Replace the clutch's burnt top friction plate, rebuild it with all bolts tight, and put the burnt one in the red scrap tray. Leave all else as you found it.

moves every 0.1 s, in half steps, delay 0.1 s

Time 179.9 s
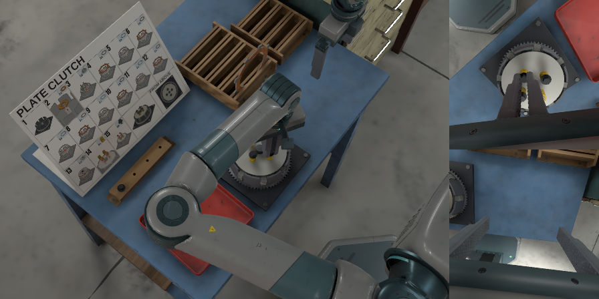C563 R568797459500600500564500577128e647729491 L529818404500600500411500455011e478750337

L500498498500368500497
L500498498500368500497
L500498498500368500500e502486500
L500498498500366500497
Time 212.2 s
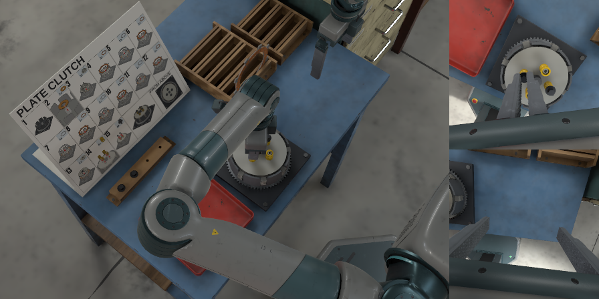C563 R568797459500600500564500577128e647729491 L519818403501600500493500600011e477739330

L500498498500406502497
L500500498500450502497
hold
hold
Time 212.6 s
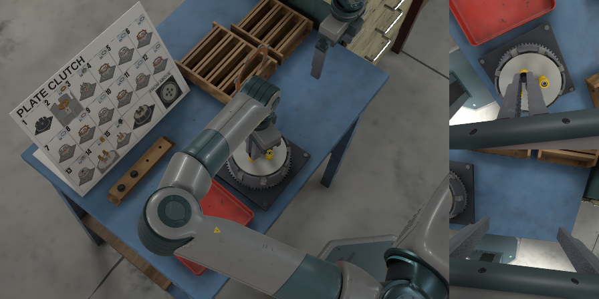C563 R568797459500600500564500577128e647729491 L519818403500600500445500583011e478736330

hold
L500500498500514500507
L500500498500532500500
L500498498500570500500
L500498498500604500500e496514500
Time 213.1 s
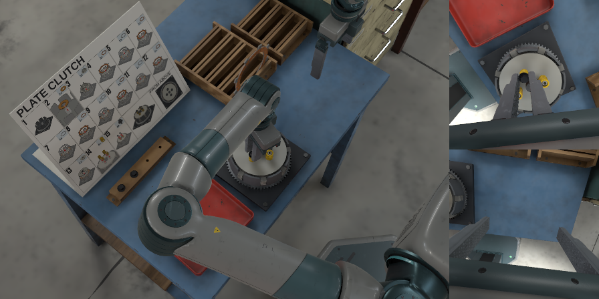C563 R568797459500600500564500577128e647729491 L519819403500600500450500587018e478737330

L500498498500630500500
L500498498500638500500
L500498498500640500500
L500498498500640500500e496522501
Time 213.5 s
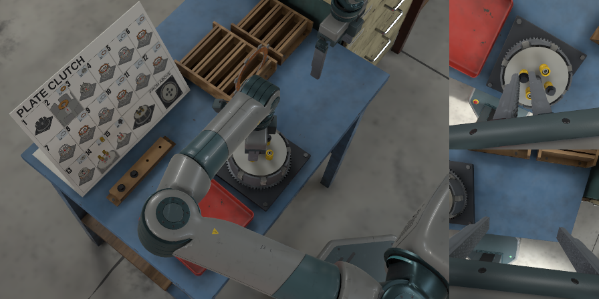C563 R568797459500600500564500577128e647729491 L519818403500600499515501599018e477739330

L500500496500642500500
L500498496500642498500
L500498498500642498500e496518500
L500498498500640500500
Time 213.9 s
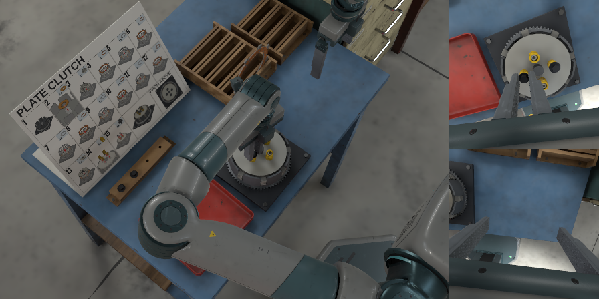C563 R568797459500600500564500577128e647729491 L519818403500600499577501564018e476743330

L500498498502640500500
L502498498502640500500
L500500498500640500500e496516498
L500500498500640500500
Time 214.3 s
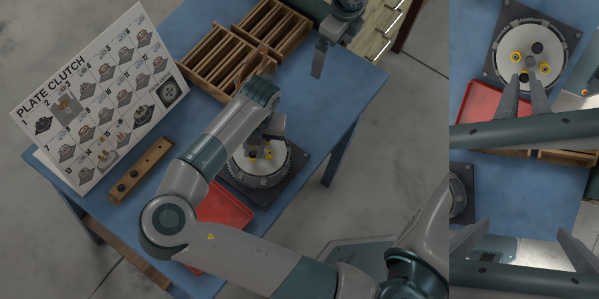C563 R568797460500600500564500577128e647729491 L519818403500600500597500476018e476746330

L500498498500640500500
L502498498500642500500
L500498498500642500500
L500498498500640500500e498512500
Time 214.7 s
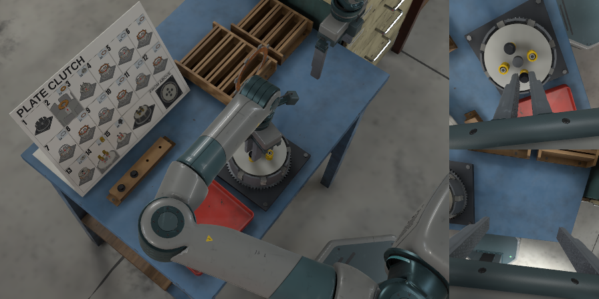C563 R568797459500600500564500577128e647729491 L519818403500600500548500412018e475748330

L500500496500640500500
L500498498500640500500
L502498498500642500500
L500498498500640500500e500510502
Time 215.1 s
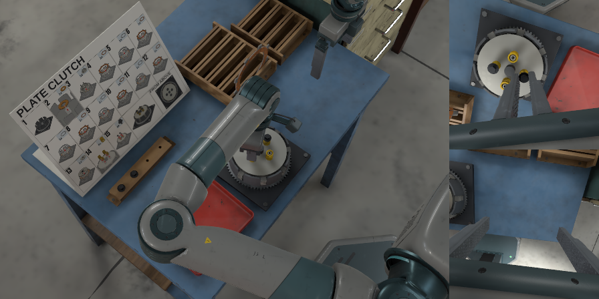C563 R568797459500600500564500577128e647729491 L518819403500600500467500406018e475750330

L500500498500640500500
L500500496500636500500
L502498498500608500500
L502498498500574500500
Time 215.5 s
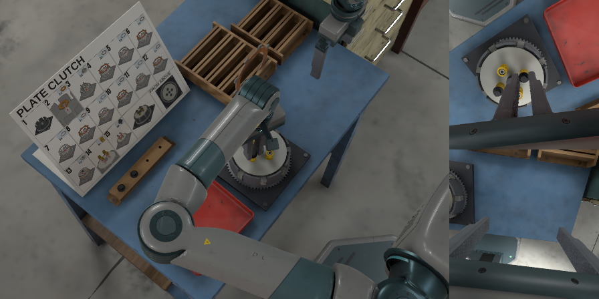C563 R568797459500600500564500577128e647730491 L518818403500600500408500460018e475752330

L500498498500538502500
L500498498500514502490
L500498498500492500500
L500498498500470500500
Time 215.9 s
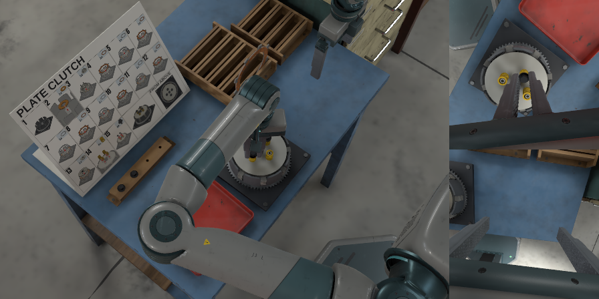C563 R568797459500600500564500577128e647729491 L519819403500600500400500493011e475753331

L500498498502434500500
L500498498502400500497e500490498
L500498498500376500497
L500498498500368500504
